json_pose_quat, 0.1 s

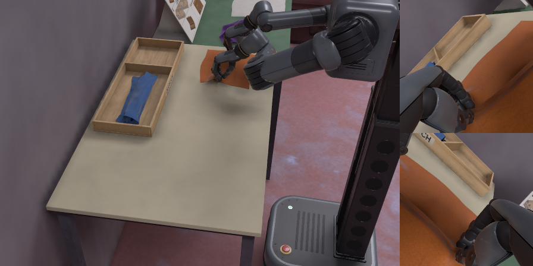R 484 -396 20, 8 -4 -100, 99 9 8, 0, tips 16 32 123, 23 46 123, 6 47 124, -13 48 121. L 487 -202 21, 9 5 -99, -99 10 -8, 0, tips 17 -43 121, 24 -57 124, 6 -56 123, -13 -54 121. Base. Camera 227 1426 1120, 16 -75 -65, -98 -21 0
{"right": {"position": [0.484, -0.396, 0.020], "rotation": [0.045, 0.676, 0.736, 0.011], "gripper": 0.000, "thumb": [0.016, 0.032, 0.123], "index": [0.023, 0.046, 0.123], "middle": [0.006, 0.047, 0.124], "ring": [-0.013, 0.048, 0.121]}, "left": {"position": [0.487, -0.202, 0.021], "rotation": [0.051, -0.671, 0.740, -0.009], "gripper": 0.000, "thumb": [0.017, -0.043, 0.121], "index": [0.024, -0.057, 0.124], "middle": [0.006, -0.056, 0.123], "ring": [-0.013, -0.054, 0.121]}, "base": [0.000, 0.000, 0.000]}

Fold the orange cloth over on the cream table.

{"right": {"position": [0.487, -0.396, 0.039], "rotation": [0.052, 0.676, 0.735, 0.022], "thumb": [0.018, 0.048, 0.119], "index": [0.022, 0.038, 0.120], "middle": [0.006, 0.043, 0.122]}, "left": {"position": [0.489, -0.203, 0.040], "rotation": [0.056, -0.671, 0.739, -0.017], "thumb": [0.018, -0.051, 0.118], "index": [0.023, -0.051, 0.122], "middle": [0.006, -0.054, 0.123], "ring": [-0.013, -0.053, 0.121]}}
